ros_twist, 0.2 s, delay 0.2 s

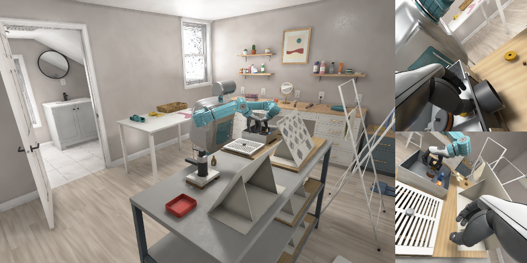R 550 -210 193, 0 0 -100, 40 92 0, 27, tips 15 26 125, 21 68 126, 5 68 126. L 415 170 66, 0 -1 -100, 98 20 0, 31, tips 28 -22 124, 21 -68 126, 4 -69 125. Base. Camera 1250 -1462 665, -66 68 -32, 73 69 -4

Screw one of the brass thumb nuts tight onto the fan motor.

right_twist: {linear: {x: 0.000, y: 0.000, z: 0.000}, angular: {x: 0.00, y: 0.00, z: 0.00}}
right_gripper: {position: 0.027}
right_thumb: {thumb_x: 0.000, thumb_y: 0.000, thumb_z: 0.000}
right_index: {index_x: 0.000, index_y: 0.000, index_z: 0.000}
right_middle: {middle_x: 0.000, middle_y: 0.000, middle_z: 0.000}
left_twist: {linear: {x: 0.034, y: -0.016, z: -0.005}, angular: {x: 0.00, y: 0.00, z: 0.00}}
left_gripper: {position: 0.030}
left_thumb: {thumb_x: -0.011, thumb_y: -0.002, thumb_z: -0.003}
left_index: {index_x: 0.000, index_y: 0.000, index_z: 0.000}
left_middle: {middle_x: 0.000, middle_y: 0.000, middle_z: 0.000}
cmd_vel: {linear: {x: 0.000, y: 0.000}, angular: {z: 0.00}}
